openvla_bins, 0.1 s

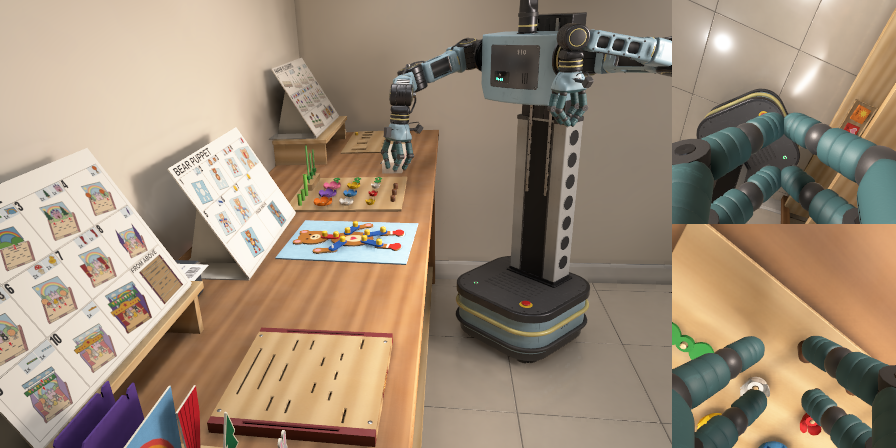R 193 -188 1770, -4 95 31, 50 28 -82, 21, tips 19 -19 131, 19 18 131, -19 19 131, -19 -19 131. L 636 -286 1528, 7 93 37, -98 14 -16, 0, tips 19 6 130, 19 -7 130, -19 -8 131, -19 5 131. Base. Camera 1343, -7 -93 -37

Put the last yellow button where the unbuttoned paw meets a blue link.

128 128 128 128 128 128 48 128 128 128 128 128 128 128 128 128 128 128 128 128 128 128 128 128 128 0 128 128 128 128 128 128 128 128 128 128 128 128 125 125 128
